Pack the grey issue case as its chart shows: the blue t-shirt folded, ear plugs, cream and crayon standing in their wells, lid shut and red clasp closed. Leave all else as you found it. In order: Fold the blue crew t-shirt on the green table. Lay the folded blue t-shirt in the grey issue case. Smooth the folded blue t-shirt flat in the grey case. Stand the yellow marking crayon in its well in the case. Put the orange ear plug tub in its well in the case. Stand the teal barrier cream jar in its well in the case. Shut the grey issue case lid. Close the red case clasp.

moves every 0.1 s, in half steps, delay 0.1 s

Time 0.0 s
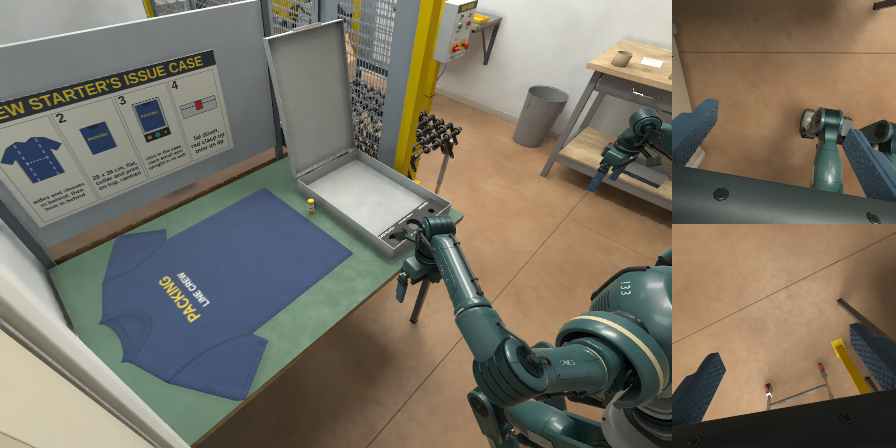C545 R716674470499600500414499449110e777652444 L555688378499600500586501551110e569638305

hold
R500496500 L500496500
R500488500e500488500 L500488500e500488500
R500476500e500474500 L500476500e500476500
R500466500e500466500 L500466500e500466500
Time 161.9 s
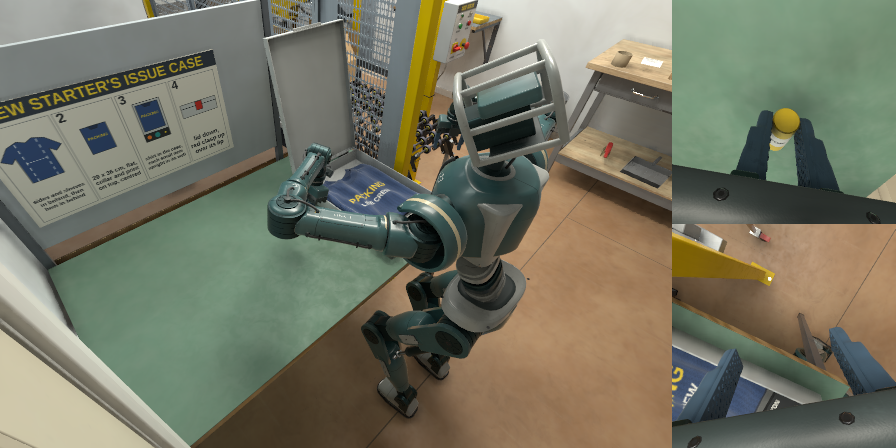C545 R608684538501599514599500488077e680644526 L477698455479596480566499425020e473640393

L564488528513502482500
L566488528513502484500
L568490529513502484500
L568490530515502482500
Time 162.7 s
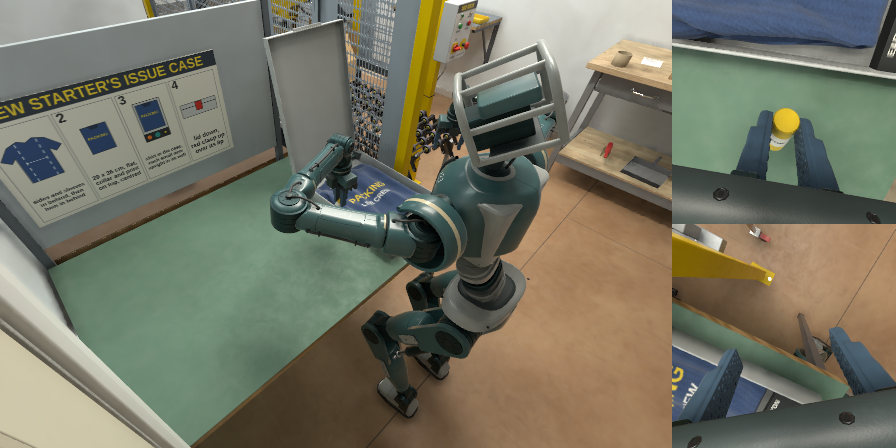C545 R608684538501599514599500488077e680644526 L506693467503600501563499423020e474641399

L563494524513502482500
L561496523515500484500
L561498521515502484500
L558496519513502484500
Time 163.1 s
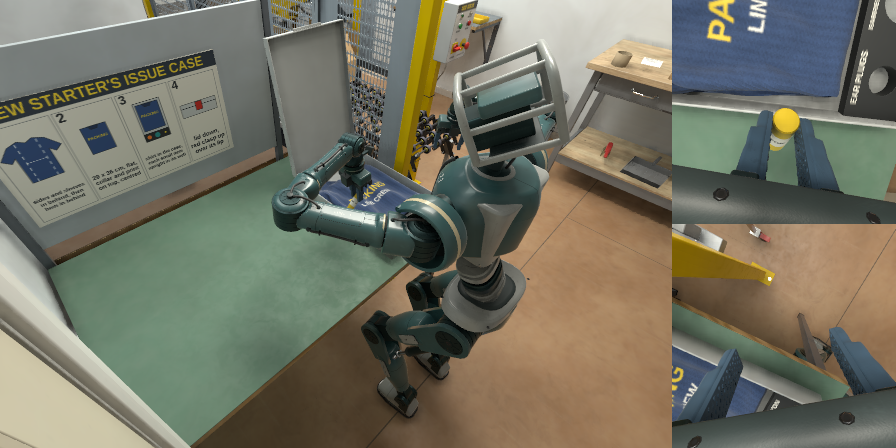C545 R608684538501599514599500488077e680644526 L521692473515598512563499422020e474643403

L554498516511502486500
L556498514509502485500
L559498513509502485500
L559500513511502486500
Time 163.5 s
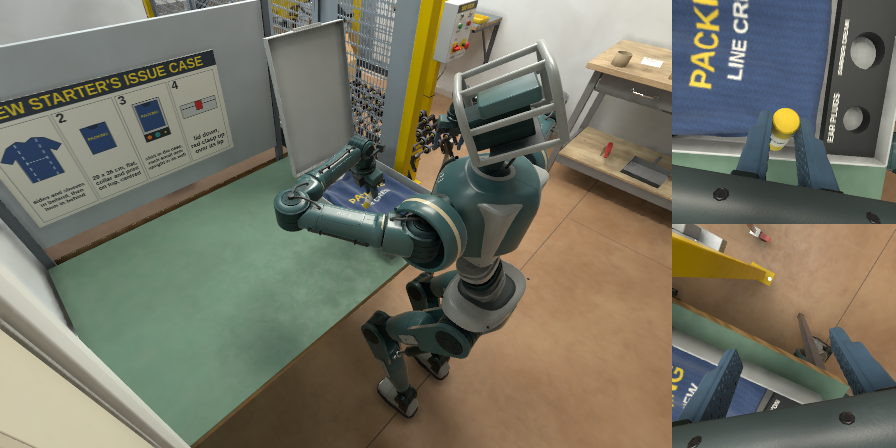C545 R608684538501599514599500488077e680644526 L534691477526594520561499421020e475647406

L559500511511502486500
L561500509511502486500e505510517
Re500500500 L561500509510502488500
L561498509508502487500
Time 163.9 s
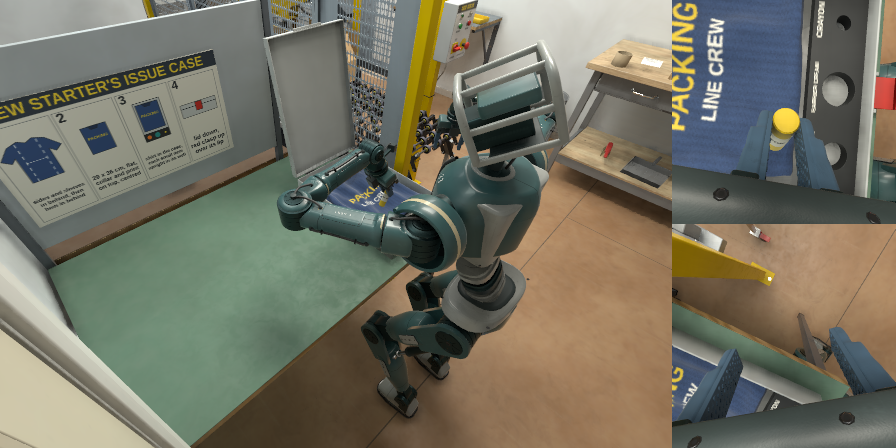C545 R608684538501599514599500488077e680645526 L547691479537589526560499420020e476650411

L562498507509502485500
L562502507511504486500
L559500509511504486500
L560500507509502485500
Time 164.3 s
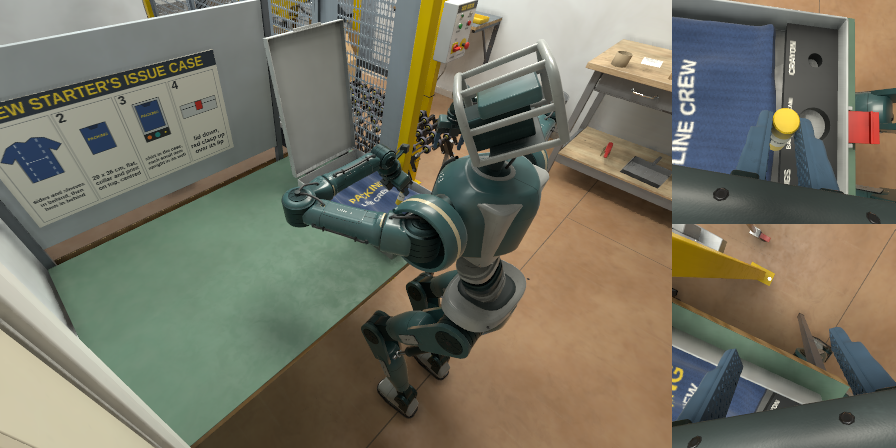C545 R608684538501599514599500488077e680644526 L561691481546583532558499419020e479653416

L558502506509502485500
L555502508510502488500
L551502509510502488500
L549502511511502486500
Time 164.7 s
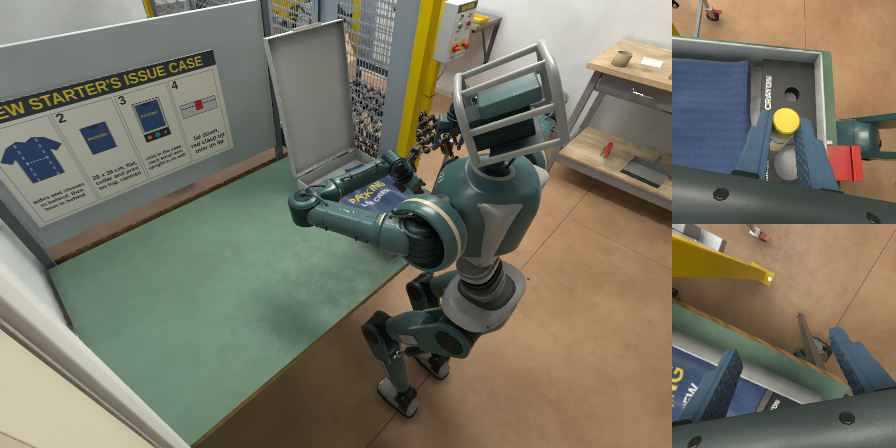C545 R608684538501599514599500488077e680644526 L574692483555575537556499417020e482658422

L547502512511502486500
L543504512508502487500
L540510513506502491500
L536524515503500494500
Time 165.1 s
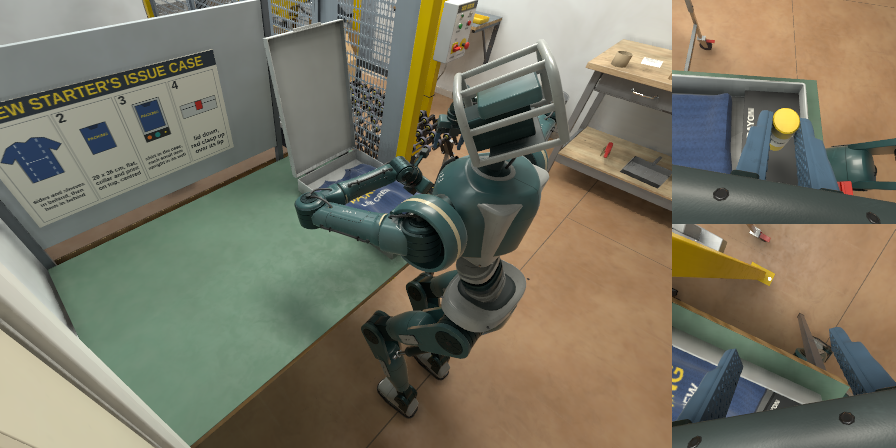C545 R608684538501599514599500488077e680644526 L584692486563566541555499416020e486665426

L530536514
L523534510
L515526507502500500500
L508514503
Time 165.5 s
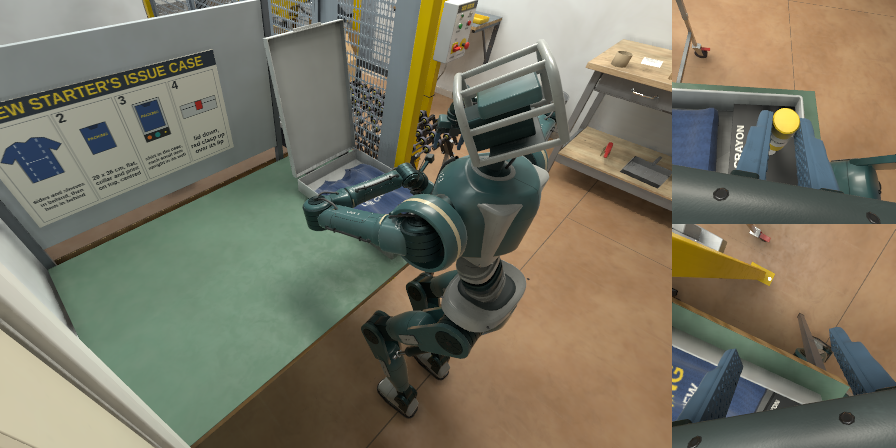C545 R608684538501599514599500488077e680644526 L591699489564564542555499416020e491671430

hold
hold
L498506502497500504500
L496512501497500506500
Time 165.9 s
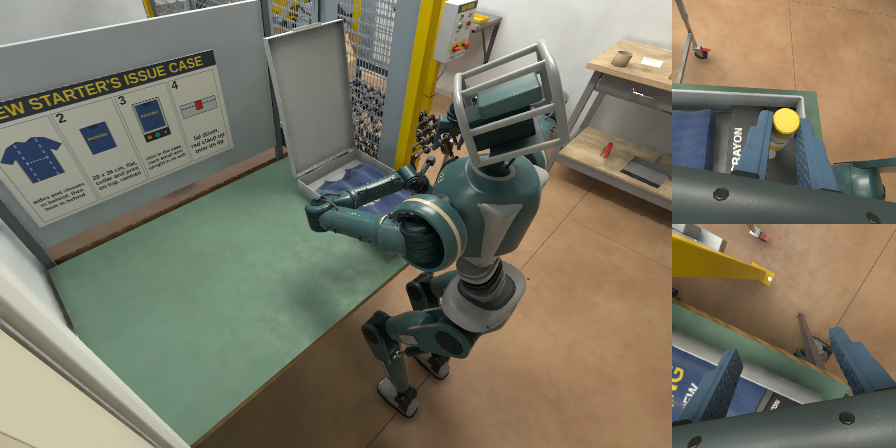C545 R608684538501599514599500488077e680644526 L592701489564564542555500416020e491672430

L496516501
L494518501
L496516501
L500514502
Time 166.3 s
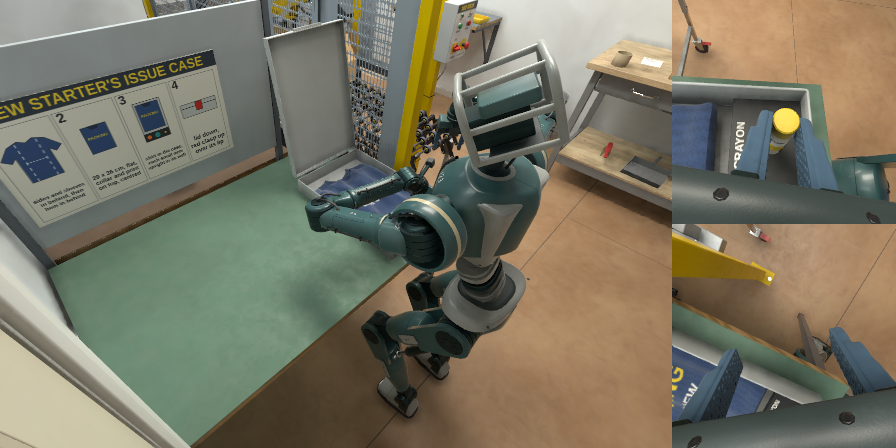C545 R608684538501599514599500488077e680644526 L591704489563566541555500416020e492673430

L500510500
hold
hold
hold
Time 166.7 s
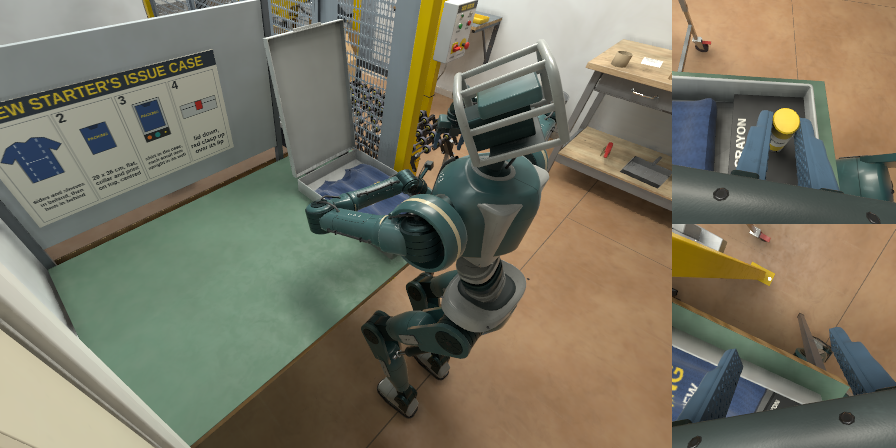C545 R608684538501599514599500488077e680644526 L591706490563566541555500416020e492674430

hold
L502504500
L502508500
L500508500
L500508500
L500510500
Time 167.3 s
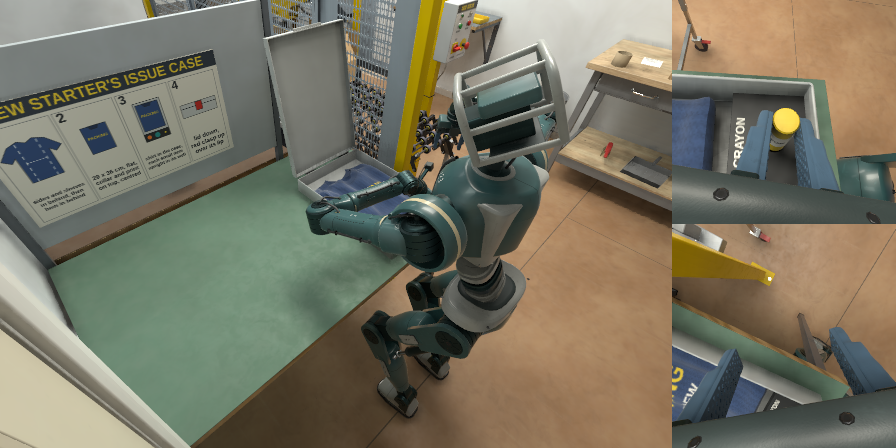C545 R608684538501599514599500488077e680644526 L591707490563566541555500416020e492675430

L500510500
L500510500
L500510500
L500510500
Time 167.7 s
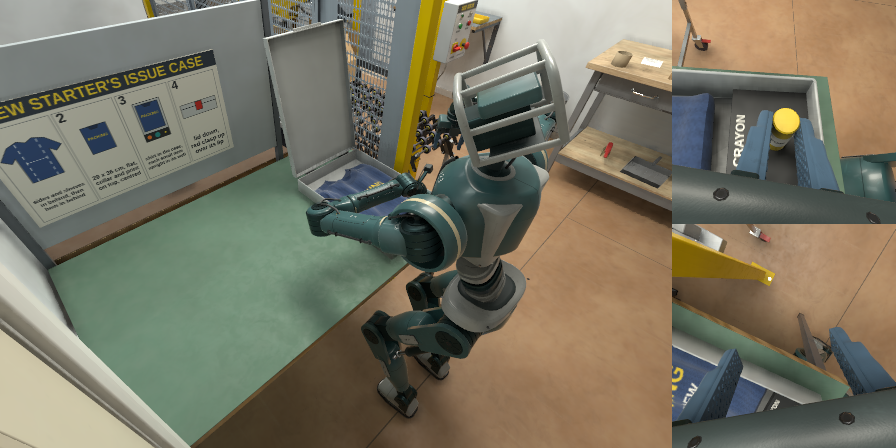C545 R608684538501599514599500488077e680644526 L591710490563566541555500416020e492676429

L500512500
L500512500
L500510500
L500510500
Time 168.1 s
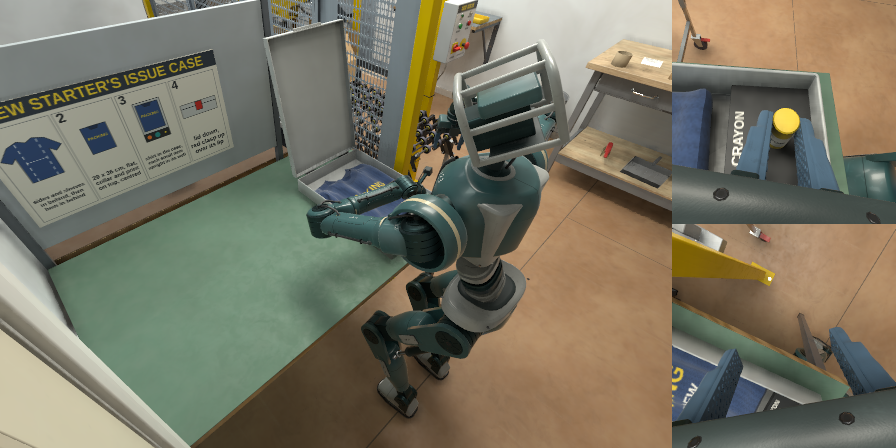C545 R608684538501599514599500488077e680644526 L591712490563566541555500416020e493678429

L500508500
L500506500
L500506500
L500500500
